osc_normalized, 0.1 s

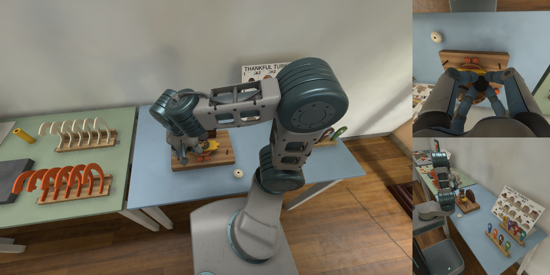R 367 174 202, 21 -11 -97, 68 73 7, 26, tips 0 -22 157, 23 0 157, 0 23 157, -23 0 157. Base. Head -7 54. Camera 12 154 741, 58 -8 -81, -13 -99 0

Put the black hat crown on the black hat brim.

[0.083, -0.089, 0.062, 0.000, 0.000, 0.000, 0.87, 0.000, 0.000, 0.000, 0.000, 0.000, 0.000, 0.000, 0.000, 0.000, 0.000, 0.000, 0.000, 0.000, 0.000, 0.000, 0.000, 0.000]
